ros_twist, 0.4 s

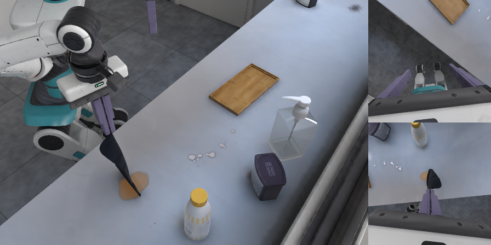R 244 -547 262, 0 2 -100, -86 -50 -1, 2. L 369 -51 241, 0 0 -100, 0 -100 0, 128. Camera 365 -1037 816, 8 66 -75, 99 -12 0

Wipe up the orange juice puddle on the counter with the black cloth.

right_twist: {linear: {x: -0.121, y: -0.179, z: 0.027}, angular: {x: -0.01, y: 0.00, z: 0.54}}
right_gripper: {position: 0.000}
left_twist: {linear: {x: 0.000, y: 0.000, z: 0.000}, angular: {x: 0.00, y: 0.00, z: 0.00}}
left_gripper: {position: 0.128}
